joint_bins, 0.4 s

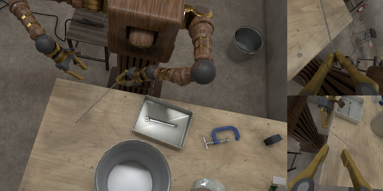R joints 135 83 47 132 -59 -59 -48, 335 -233 196, 4 61 -79, 100 -6 0, 36. L joints 110 6 39 131 -20 25 5, 270 -70 59, 1 -74 -68, -36 -63 68, 2. Torso joints 478. Camera 853 29 1253, -40 3 -92, -16 98 10

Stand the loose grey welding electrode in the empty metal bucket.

128 128 128 128 128 128 128 93 152 185 144 135 124 88 141 0 128
